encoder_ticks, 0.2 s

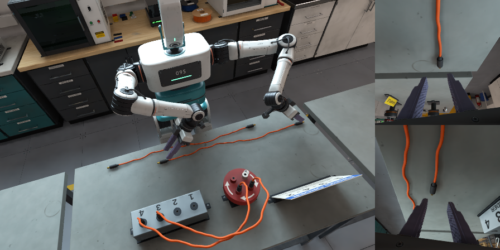R joints 109 6 -118 107 -81 100 3, 379 -157 87, 9 -63 -77, 100 3 9, 44. L joints 111 71 -128 115 -124 102 -39, 391 535 86, 2 71 -71, -99 -8 -10, 44. Torso joints 373. Base. Camera 970 -153 951, -64 12 -76, 28 96 -9
3290,2122,702,3261,1126,3185,2083,44,3311,2852,593,3358,633,3208,1607,44,373,0,0,2048

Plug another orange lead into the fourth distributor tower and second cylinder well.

3256,2113,682,3234,1132,3191,2052,44,3272,2811,577,3311,639,3207,1595,44,373,0,0,2048
